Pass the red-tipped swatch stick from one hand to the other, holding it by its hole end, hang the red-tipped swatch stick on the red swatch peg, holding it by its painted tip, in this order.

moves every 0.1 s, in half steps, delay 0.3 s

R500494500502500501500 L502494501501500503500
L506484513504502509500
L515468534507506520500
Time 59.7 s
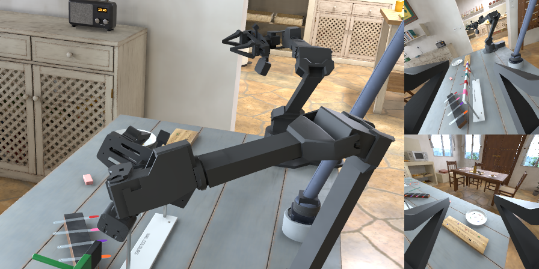C522 R526593657407518467465487593066 L492591449519508598591537480066

L513462568509510528500
L506466601507514532495
L481492623493508540500
L450528633473498547493
L411562619453486556500
L382584595440480562492
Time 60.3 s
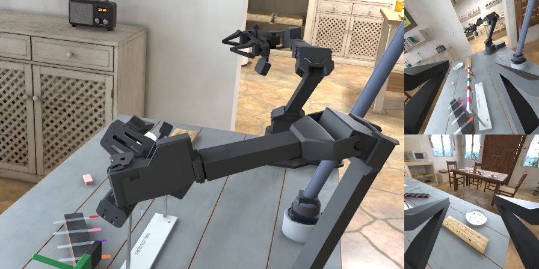C522 R526593657407518467465486593066 L493588459523507597585547476066

L359592570433480570500
L345594555431484573500
L345598550433490570500
L353604553436496565495
L369612562441500553500
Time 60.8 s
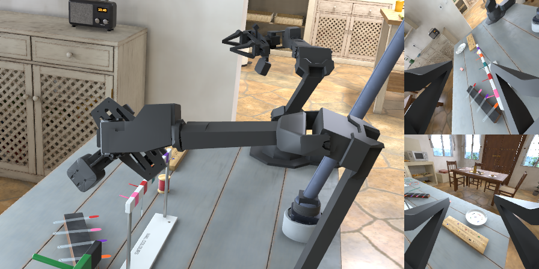C522 R526593657407518467465486593066 L474602479505546589567565463056

L384618575446502545500
L404620585453502537500
L420618590460502532495
L435608587469502528500
L446592580478502526500
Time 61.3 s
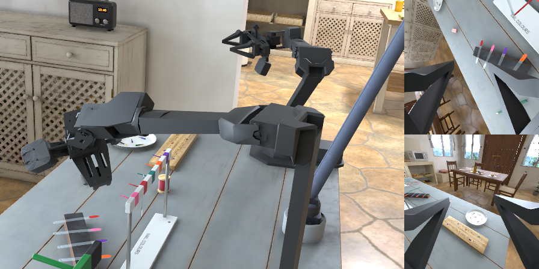C522 R526593657407518467465486593066 L448625489480576562544564437051

L460570567485500521500
L470548554492500518500
L479524539
L486506524498502511497
hold
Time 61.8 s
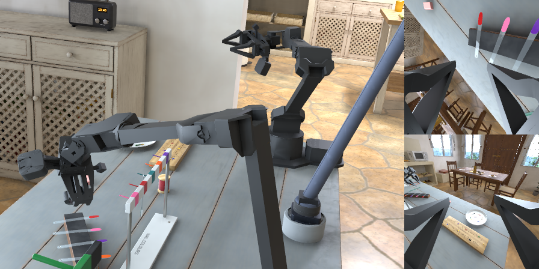C522 R526593657407518467465486593066 L438647502469583546536555425046

L491486511
hold
hold
hold
L484498504503498502487
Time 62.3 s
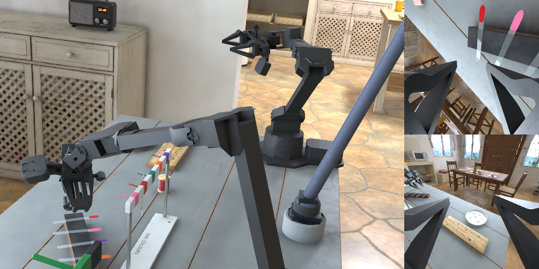C522 R526593657407518467465486593066 L437651505466583544533555423043

L473514503503496502481
L462536505
L456550511505496503488
L458554520
L465550528
L472536528
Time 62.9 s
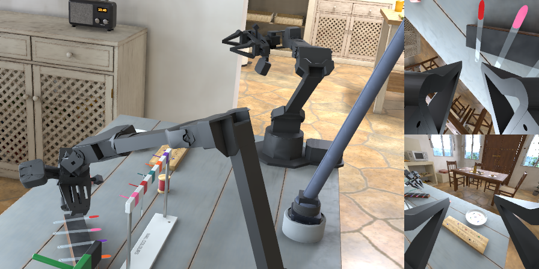C522 R526593657407518467465486593066 L434656505466583544534554423021

L479522527502498504500
L487506522
L490494517
hold
hold
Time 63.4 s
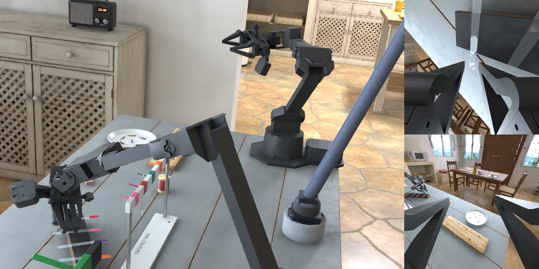C522 R526593657407518467465486593066 L430667509466583544536554424021

L491484511
L491484511504500505497
hold
L492484509504500505497
L492484509
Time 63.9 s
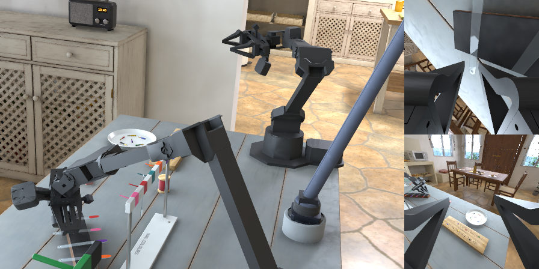C522 R526593657407518467465486593066 L430668509466583543536554424018

L492484509502500504497
hold
L493484508502500504497
hold
L495484509502500504497
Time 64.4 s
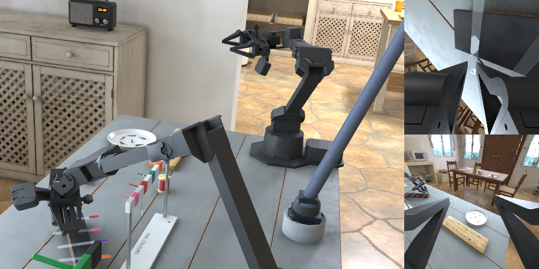C522 R526593657407518467465486593066 L429668509466583544536554424012

hold
hold
hold
hold
L495484509502500504496
hold
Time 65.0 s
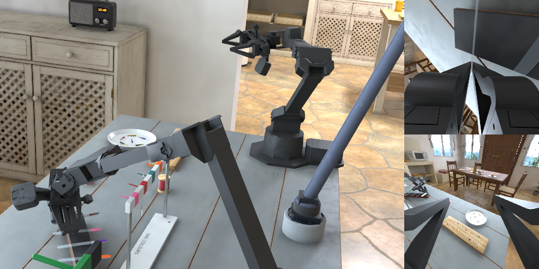C522 R526593657407518467465486593066 L429668509466583543536554424002

hold
R494492487502488501500 L493448512506500506500
R489488471505472499500 L492412514
R480486447505448496500 L498374511507500504500
R474484426505426491496 L508336507507502500500
R468486405506408490500 L530306508511504490500
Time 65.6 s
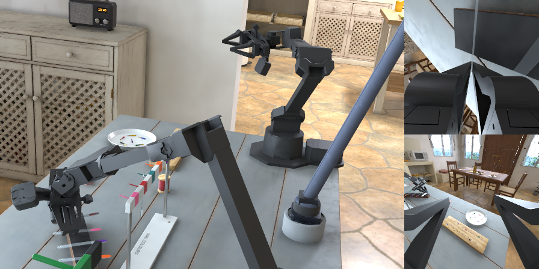C522 R526593656408519465463486592066 L429668509466584543537554424001

R465490386509398489500 L556294512512508479500
R458494371514392492500 L574292516519518476500
R450496359517390494497 L586296520526532480500
R442498350522396502500 L590312525534554494500
R439500343524404507500 L590332528539572509500
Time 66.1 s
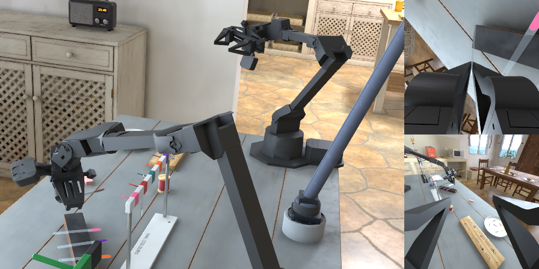C522 R521592640439526425421487560062 L435649510478587544542549424001

R439502339526414515500 L588356528543582521500
R441504336527424521496 L584376524544580528500
R447508334526436527500 L575392519541570529500
R448510332525446533500 L570408511539558525500
R450512332522454538500 L559420507532542521500
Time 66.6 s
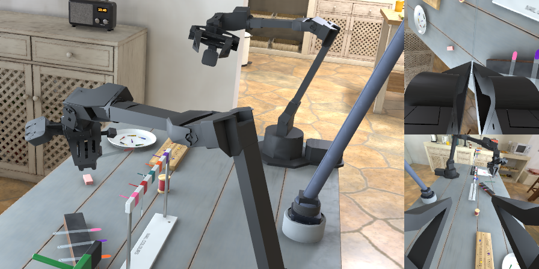C522 R510593612495539408402482498055 L452626516505579562511561422001

R449514333520460542496 L545428503526530515500
R449514331518466545500 L531438499519518511500
R448512328516472549500
R449510326510476550500
R451508327506480552497
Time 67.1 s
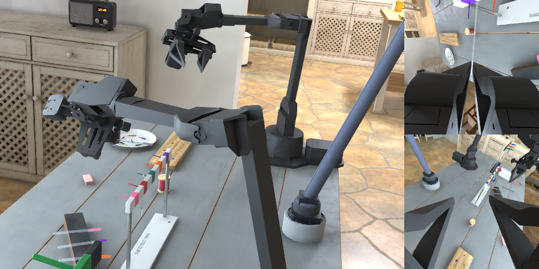C522 R500597581515555418414467462051 L463618519520567571479574436001

R453506327501486554500
R453504327496490554500 L509456493
R454498329491494551500 L508462495
R456494335488498544496 L506468497506500506500
R466496352488500537500 L505468499
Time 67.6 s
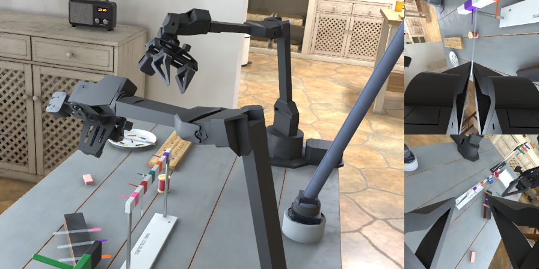C522 R490601549507565424434446448048 L464617519521566572477575438001

R477498373487502530500
R488500402490502522500
R493498429
R498492457492500509500
R498486476494500506497
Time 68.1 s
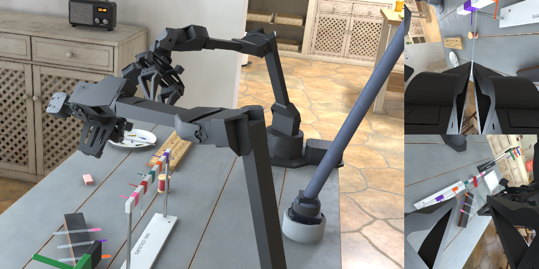C522 R482605521492561421450429450044 L464617519522566572477575438001

R500480488494500506497
hold
hold
hold
hold
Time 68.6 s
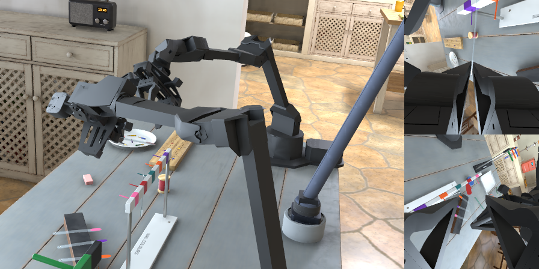C522 R482607514490560420452427451041 L464617519522566572477575438001

R505490484501498514500
R506502471505496524492
R506514455507494527500
R503518448506494525492
R501514452502496517493
R499508462
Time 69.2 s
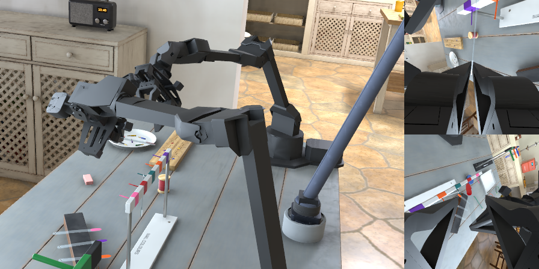C522 R482610511486561422459425448033 L464617519522566572477575438001

R498496476496498507500
R499486486
hold
hold
R502476497497500505474
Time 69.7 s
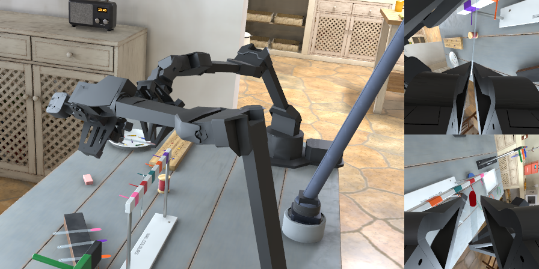C522 R482615504485562423464424445026 L464617519522566572477575438001

hold
hold
hold
hold
hold
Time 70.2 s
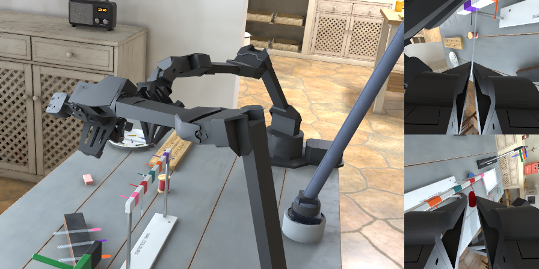C522 R482616504484563424465424445009 L464617519522566572477575438001

L505466499504500505525
hold
hold
hold
hold
hold
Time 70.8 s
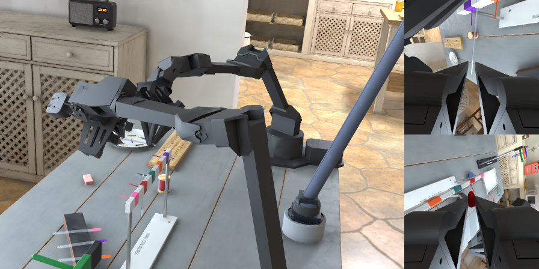C522 R482616504484563424465424445009 L464617519522566572477575438019

L495468497506500506504
L477468496504502505500
R510464494494498506500 L463470480505514503504
R527448490494498510500 L454478459505536503500
R550442483497490524500 L464490435510558506503
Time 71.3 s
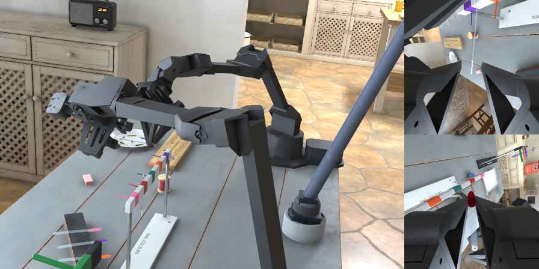C522 R482616504484563424465424445009 L463616519522566572477575438030

R572448473503476541500 L481496417521576515500
R585448469509460563500 L494498411534582525503
R585456469514448575500 L501498412548580533500
R578470474519440583500 L503490416558572539504
R569480478519438586500 L507478421566566546500
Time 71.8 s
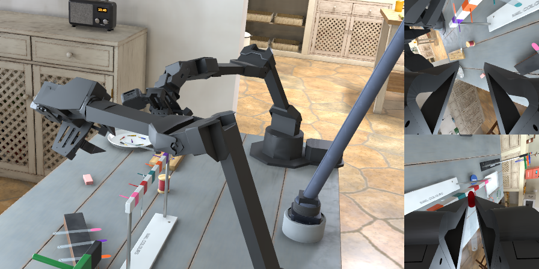C522 R489618500483565426482424438009 L458617507544563565451577458040

R563498479522434585500 L510478424569558545503
R558518481524432581500 L511478430565552543500
R555532481526430578500 L512474440559540537503
R551532484526430578500 L511472453547530530500
R550540483524432577500 L510468467533518522500
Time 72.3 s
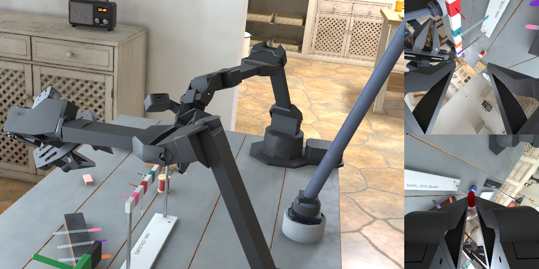C522 R501627495479569431549446432009 L459618492558550564425563518047

R548552482524434574500 L509466480
R538560483520446565500 L509466489512504512500
R521568484515466550500
R502568489509486533500
R489556496503500518500
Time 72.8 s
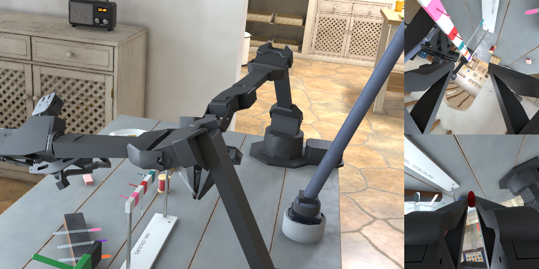C522 R510640492475571434591493459009 L459619487561544566423549539050

R484534500
R488514500498504503500
hold
hold
hold
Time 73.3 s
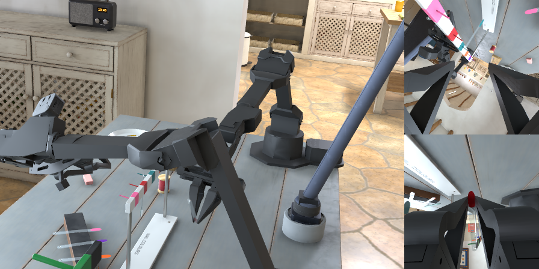C522 R510652491469570436593508463009 L459619486561544566422549540050

R487492499493514496500
R477498500489528491500
R465502500481544484500
R454504499475554483500
R448498497470560484500
R445490495466558487500
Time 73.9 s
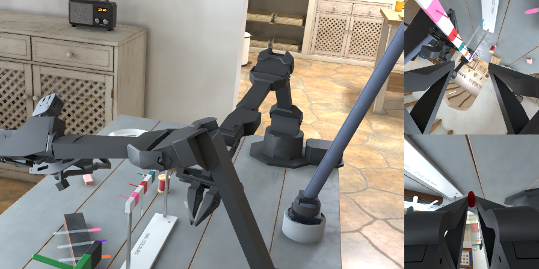C522 R508654491466570438589503455009 L459619486561544566422549540050

R438478491464554498500
R429470486466546510500
R422468475475532531500
R422470463484514551500
R428484453502494571500
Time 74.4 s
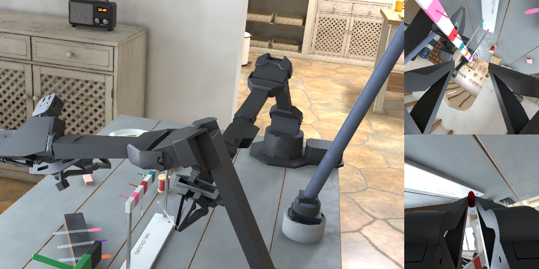C522 R498657492449564443562482424009 L459619486561544566422549540050

R434496450519482583500
R431492459525486587500
R426476475521498582500
R424450495507510567500
R427430513494518550500
